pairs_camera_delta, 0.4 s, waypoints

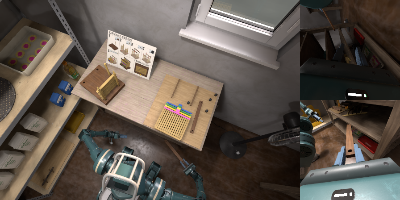R 307 578 1633, -55 -55 63, 80 -57 20, 26. L -251 379 1795, 95 19 27, -26 -3 96, 36. Base. Camera 1850, 0 -36 -93

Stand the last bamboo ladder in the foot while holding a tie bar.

R: position x=+34 y=+75 z=-56 rotation rx=-8.8 ry=+0.1 rz=-3.7 grip=-26 | L: position x=+37 y=-36 z=+20 rotation rx=+18.4 ry=-2.6 rz=-0.4
